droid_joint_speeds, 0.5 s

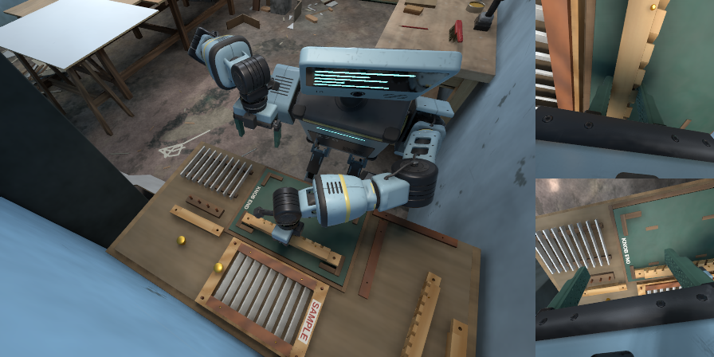R joints 4 136 68 110 -43 98 -120, 376 -213 1142, 0 0 -100, 0 100 0, 110. L joints 142 -2 -108 66 -65 84 -30, 556 -41 931, 1 4 -100, -100 5 -1, 34. Torso joints 330. Base. Camera 810 55 1675, -48 -28 -83, -42 90 -6

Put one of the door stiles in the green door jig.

[0.00, 0.00, 0.00, 0.00, 0.00, 0.00, 0.00, 0.00, -0.03, 0.00, -0.01, 0.02, -0.02, -0.03, 0.01, 1.00, 0.000, 0.000, 0.000, 0.000]
